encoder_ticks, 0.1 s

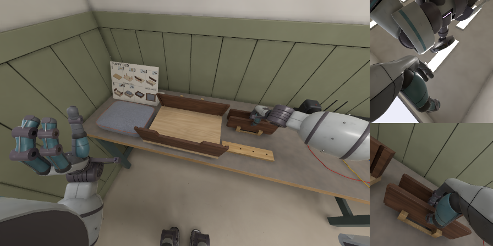R joints 69 68 -80 109 27 -53 73, 684 -386 925, 14 -2 -99, 98 -17 14, 15, tips 22 38 153, 34 73 155, 9 74 155. L joints -16 12 19 140 6 70 -1, 279 284 1332, 54 -10 84, 82 29 -49, 69, tips 21 -13 153, 34 -103 154, 9 -103 154. Torso joints 551. Base. Head 5 50. Camera 129 7 1526, 64 6 -77, 9 -100 0
2828,2822,1136,3288,2360,1448,2876,15,22,38,153,34,73,155,9,74,155,1868,2184,2270,3640,2116,2839,2032,69,21,-13,153,34,-103,154,9,-103,154,551,0,0,2048,2104,2616

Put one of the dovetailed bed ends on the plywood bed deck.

2828,2822,1136,3288,2360,1448,2876,13,22,37,153,34,73,154,9,69,155,1868,2184,2270,3641,2116,2839,2032,69,21,-14,153,33,-103,154,9,-103,154,551,0,0,2048,2105,2616
